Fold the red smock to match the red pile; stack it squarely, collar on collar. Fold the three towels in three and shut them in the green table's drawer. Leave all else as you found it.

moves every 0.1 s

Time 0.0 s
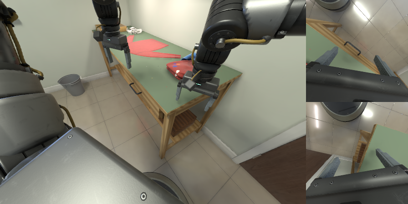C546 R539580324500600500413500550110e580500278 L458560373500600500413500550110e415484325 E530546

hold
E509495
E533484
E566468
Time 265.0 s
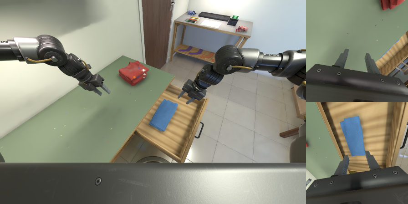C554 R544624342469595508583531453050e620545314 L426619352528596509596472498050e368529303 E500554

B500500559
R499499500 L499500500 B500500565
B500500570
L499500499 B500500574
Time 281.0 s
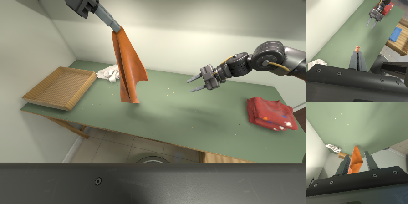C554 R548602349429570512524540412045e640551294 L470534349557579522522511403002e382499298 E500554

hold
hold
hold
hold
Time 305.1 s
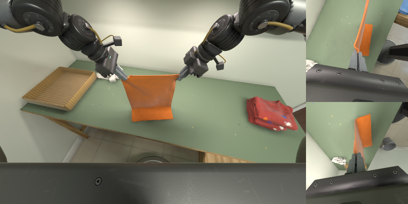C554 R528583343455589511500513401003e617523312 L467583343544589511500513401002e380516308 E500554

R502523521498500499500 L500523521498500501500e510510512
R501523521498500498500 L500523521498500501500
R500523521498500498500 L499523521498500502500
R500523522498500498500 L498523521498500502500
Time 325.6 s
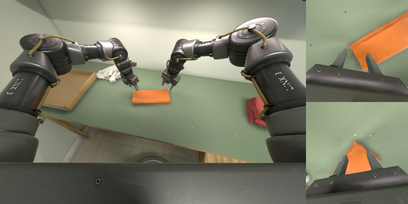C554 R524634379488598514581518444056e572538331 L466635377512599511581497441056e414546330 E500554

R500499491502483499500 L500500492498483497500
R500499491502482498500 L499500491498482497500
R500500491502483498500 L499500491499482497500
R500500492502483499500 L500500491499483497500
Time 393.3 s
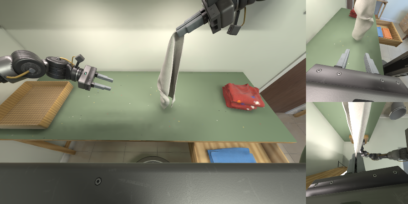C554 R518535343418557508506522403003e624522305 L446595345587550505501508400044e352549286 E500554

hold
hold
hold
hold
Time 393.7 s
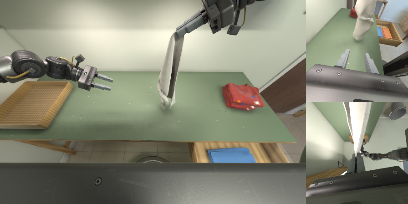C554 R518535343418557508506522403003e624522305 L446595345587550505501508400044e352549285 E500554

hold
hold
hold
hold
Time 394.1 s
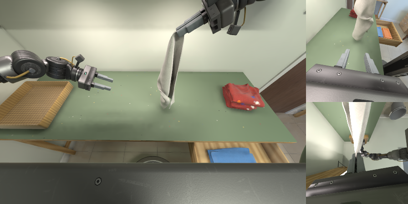C554 R518535343418557508506522403003e624522305 L446595345587550505501508400044e352549286 E500554

hold
hold
hold
hold
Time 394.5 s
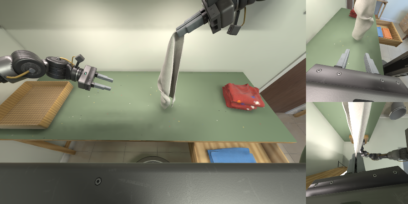C554 R518535343418557508506522403003e624522305 L446595345587550505501508400044e352549286 E500554

hold
hold
hold
hold
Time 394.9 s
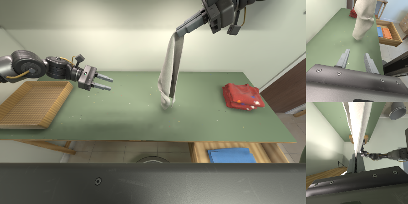C554 R518535343418557508506522403003e624522305 L446595345587550505501508400044e352549286 E500554

hold
hold
hold
L513500493500498497500
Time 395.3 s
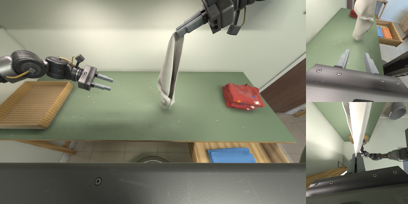C554 R518535343418557508506522403003e624522305 L446595345587550505501508400044e352549286 E500554

L526500487499497495500
L534500482499496493500
L534499483499496493500
L534499482499495493500
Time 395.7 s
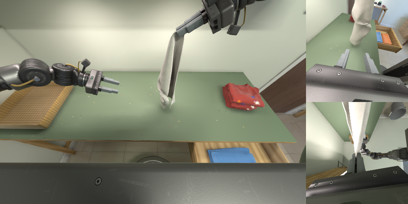C554 R518535343418557508506522403003e624522305 L457595340590543509507506400044e352553286 E500554

L534500482499495492500
L534500482499495492500
L534500483499496493500
L534499483499496493500
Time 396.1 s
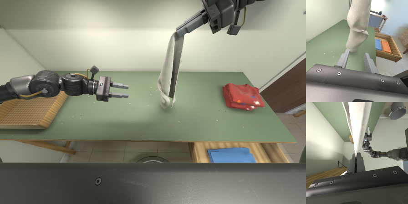C554 R518535343418557508506522403003e624522305 L471595333593534514513504401044e354559288 E500554

L534500482499496493500e511516513
L534500482499495492500e513518514
L532500483499495493500
L521500489499497495500
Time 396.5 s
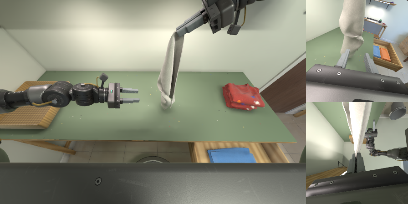C554 R518535343418557508506522403003e624522305 L483595326595526519520501402044e358566293 E500554

hold
L501500499
hold
hold
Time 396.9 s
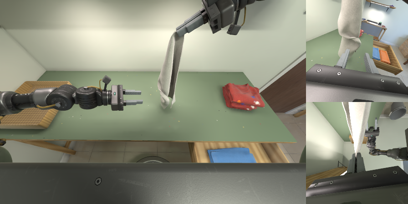C554 R518535343418557508506522403003e624522305 L486595325595524520521500402044e360568294 E500554

hold
hold
hold
hold
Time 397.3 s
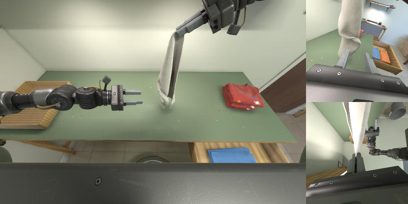C554 R518535343418557508506522403003e624522305 L486595325595524520520500402044e360568294 E500554

hold
hold
hold
hold
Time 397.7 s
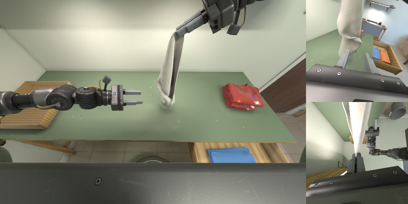C554 R518535343418557508506522403003e624522305 L486595325595524520520500402044e360568294 E500554

hold
hold
hold
hold
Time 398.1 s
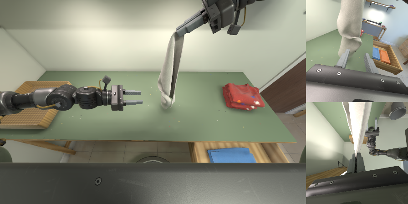C554 R518535343418557508506522403003e624522305 L486595325595524520520500402044e360568294 E500554

hold
hold
hold
hold
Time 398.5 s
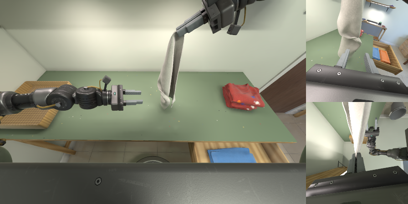C554 R518535343418557508506522403003e624522305 L486595325595524520520500402044e360568294 E500554

hold
hold
hold
hold
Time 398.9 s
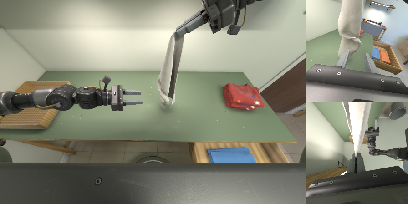C554 R518535343418557508506522403003e624522305 L486595325595524520520500402044e360568294 E500554

hold
hold
hold
hold
hold
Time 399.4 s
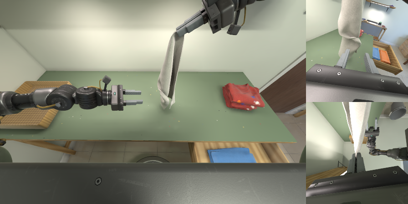C554 R518535343418557508506522403003e624522305 L486595325595524520520500402044e360568294 E500554

R500498499505496499500
R500497499510492498500
R500496498513490497500
R500496498513490496500
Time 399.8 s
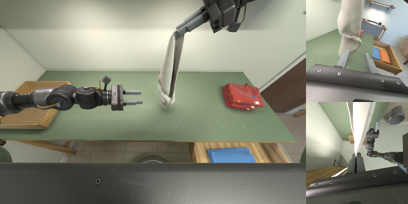C554 R518534342419558507514532406003e623521305 L486595325595524520520500402044e360568294 E500554

R500496498513490496500e497488497
R500496498513490497500e498490497
R500497498513489497500e498490497
R500496498513489497500
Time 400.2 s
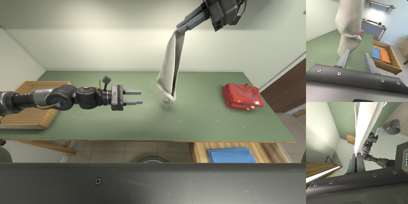C554 R518532342421560507528546416003e623517304 L486595325595524520520500402044e360568294 E500554

R500496498513489496500
R500496498514490496500
R500496498514490497500
R500497498513489497500
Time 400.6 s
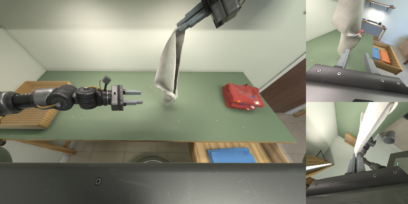C554 R518531341423563507542559431003e621513303 L486595325595524520520500402044e360568294 E500554

R500497498513489497500
R500496498513490496500
R500496498513490497500
R500496498513489497500
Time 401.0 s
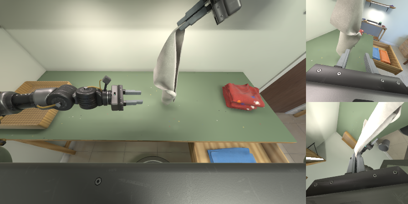C554 R518530340425565507553567448003e620510302 L486595325595524520520500402044e360568294 E500554

R500496498513489497500
R500496498513490496500
R500496498514490496500
R500496498514490497500
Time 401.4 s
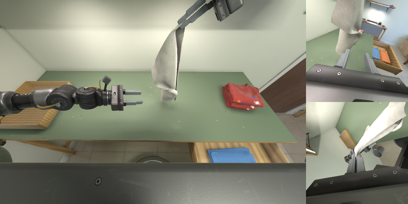C554 R518528340427568508562572469003e619507301 L486595325595524520520500402044e360568294 E500554

R500496498513489497500
R500496498512490497500
R500498499508493498500
R500500499504497499500
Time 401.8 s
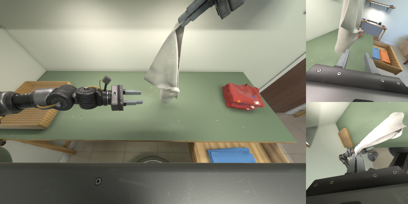C554 R518527339428569510568573488003e618505300 L486595325595524520520500402044e360568294 E500554

hold
hold
R500499500
hold
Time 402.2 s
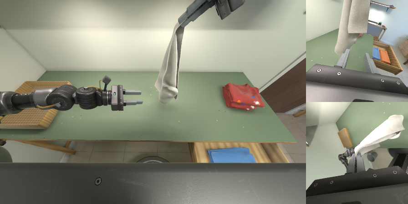C554 R518527339428569510568573489003e619505300 L486595325595524520520500402044e360568294 E500554

hold
hold
hold
hold
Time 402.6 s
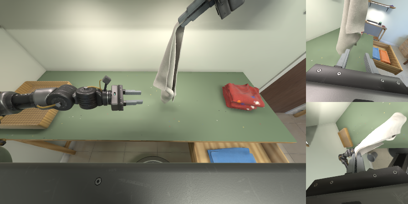C554 R518527339428569510568573489003e618505300 L486595325595524520520500402044e360568294 E500554

hold
hold
hold
hold
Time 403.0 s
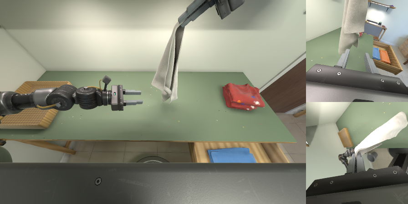C554 R518527339428569510568573489003e618505300 L486595325595524520520500402044e360568294 E500554

hold
hold
hold
hold
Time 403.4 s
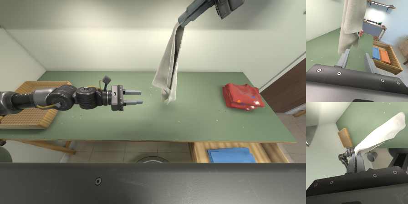C554 R518527339428569510568573489003e618505300 L486595325595524520520500402044e360568294 E500554

hold
hold
hold
hold
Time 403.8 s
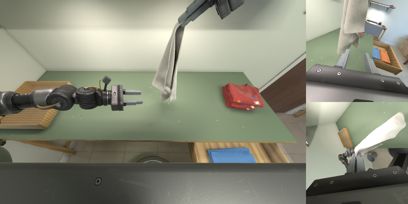C554 R518527339428569510568573489003e618505300 L486595325595524520520500402044e360568294 E500554

hold
hold
hold
hold
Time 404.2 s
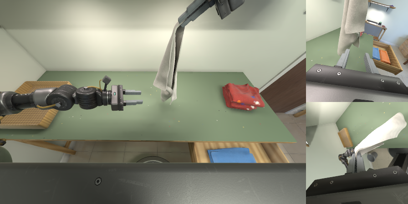C554 R518527339428569510568573489003e618505300 L486595325595524520520500402044e360568294 E500554

hold
hold
hold
hold
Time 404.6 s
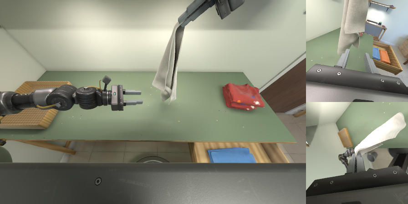C554 R518527339428569510568573489003e618505300 L486595325595524520520500402044e360568294 E500554

hold
hold
hold
hold
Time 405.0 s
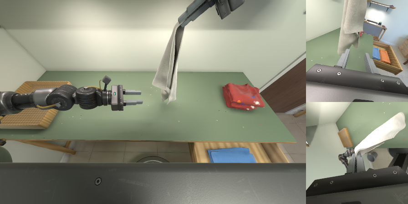C554 R518527339428569510568573489003e618505300 L486595325595524520520500402044e360568294 E500554

hold
hold
hold
hold
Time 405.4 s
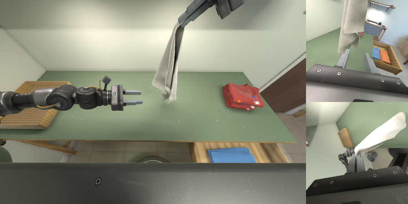C554 R518527339428569510568573489003e618505300 L486595325595524520520500402044e360568294 E500554

hold
hold
hold
hold
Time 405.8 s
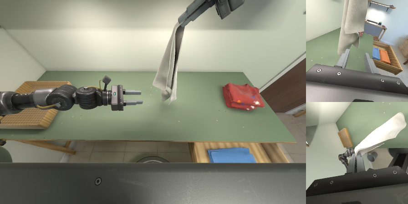C554 R518527339428569510568573489003e618505300 L486595325595524520520500402044e360568294 E500554

hold
hold
hold
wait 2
R500500502500505501500 L499498503500499501506
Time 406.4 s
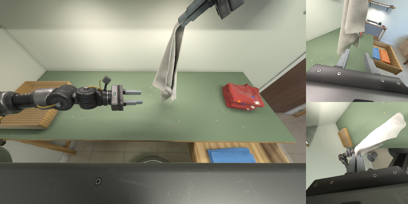C554 R518527339428569510568573489003e618505300 L486595325595524520521500402044e360568294 E500554

R499500504499509501500 L499497505500497501500
R499501505498512502500 L499496507500496501500
R498501505498513502500 L499496506499496501500
R498501506499513502500 L498496507499496501500
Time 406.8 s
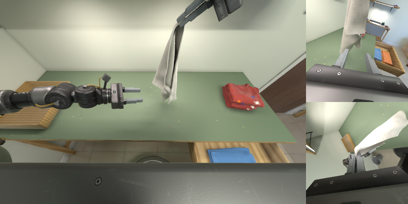C554 R518528341429567520563574476003e619505300 L485593328594526524525500403050e360566295 E500554

R498500506499513502500e500496497 L498496507500496501500
R498500506498513502500 L498496507500496501500
R499500506498514502500 L498495507500496501500
R499501506498514502500 L499495506500497501500
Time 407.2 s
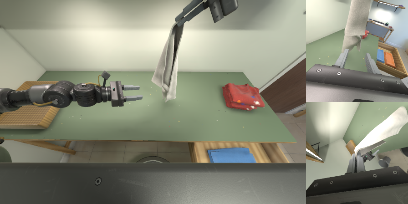C554 R517528344432566531556575464003e619504299 L484592330592527529530500405050e360565295 E500554

R499501506498513502500 L499496506500496501500
R498501506498513502500 L499496506499496501500
R498500506498513502500 L498496507499496501500
R498500505498513502500 L498496507500497501500
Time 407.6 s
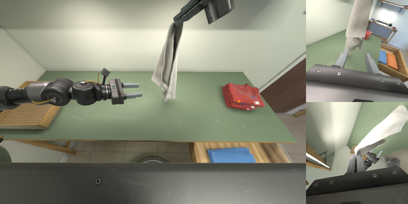C554 R516528346436566541547575453003e617502300 L484590333590528533535500406050e360564296 E500554

R498500506498513502500 L498496507500496501500
R498501506498513502500 L498496507500496501500
R499501506498513501500 L498496506499496501500
R499501505498513502500 L498496507499496501500
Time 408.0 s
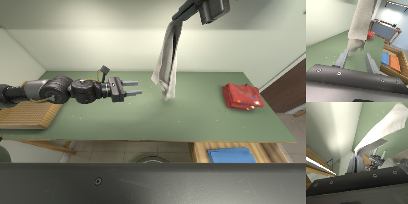C554 R516528348443565549536574444003e614500300 L483589336588530538540499408050e360562296 E500554

R498500505499513502500 L498496506500496501500
R498501506499513502500 L499496507500496501500
R499500506498514501500e486487499 L499496507500496501500
R498500506498513502500e485487498 L498496507500496501500
